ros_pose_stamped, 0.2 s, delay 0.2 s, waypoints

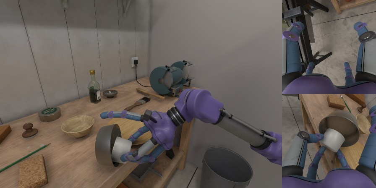R 670 -175 49, 75 21 -62, 10 -97 -21, 68, tips 0 -38 179, 140 0 161, 0 50 181, -32 0 179. L 467 413 332, 41 15 -90, 15 -98 -9, 195, tips 0 110 179, 110 0 179, 0 -110 179, -110 0 179. Camera 565 177 402, 16 -91 -38, -98 -18 1
right_pose: {position: {x: 0.6697, y: -0.1753, z: 0.0490}, orientation: {x: -0.900, y: -0.003, z: -0.419, w: 0.118}}
right_gripper: {position: 0.0676}
right_thumb: {thumb_x: 0.0000, thumb_y: -0.0376, thumb_z: 0.1792}
right_index: {index_x: 0.1399, index_y: 0.0000, index_z: 0.1608}
right_middle: {middle_x: -0.0003, middle_y: 0.0496, middle_z: 0.1813}
right_ring: {ring_x: -0.0323, ring_y: 0.0000, ring_z: 0.1791}
left_pose: {position: {x: 0.4669, y: 0.4134, z: 0.3322}, orientation: {x: -0.973, y: -0.064, z: -0.214, w: 0.062}}
left_gripper: {position: 0.1954}
left_thumb: {thumb_x: 0.0000, thumb_y: 0.1098, thumb_z: 0.1788}
left_index: {index_x: 0.1099, index_y: 0.0000, index_z: 0.1788}
left_middle: {middle_x: 0.0000, middle_y: -0.1099, middle_z: 0.1788}
left_ring: {ring_x: -0.1099, ring_y: 0.0000, ring_z: 0.1788}

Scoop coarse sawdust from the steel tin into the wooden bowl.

right_pose: {position: {x: 0.6648, y: -0.1756, z: 0.0561}, orientation: {x: -0.826, y: -0.011, z: -0.548, w: 0.127}}
right_gripper: {position: 0.0531}
right_thumb: {thumb_x: 0.0000, thumb_y: -0.0238, thumb_z: 0.1739}
right_index: {index_x: 0.1404, index_y: 0.0000, index_z: 0.1604}
right_middle: {middle_x: -0.0007, middle_y: 0.0295, middle_z: 0.1753}
right_ring: {ring_x: -0.0319, ring_y: 0.0000, ring_z: 0.1785}
left_pose: {position: {x: 0.4668, y: 0.4133, z: 0.3323}, orientation: {x: -0.973, y: -0.064, z: -0.214, w: 0.062}}
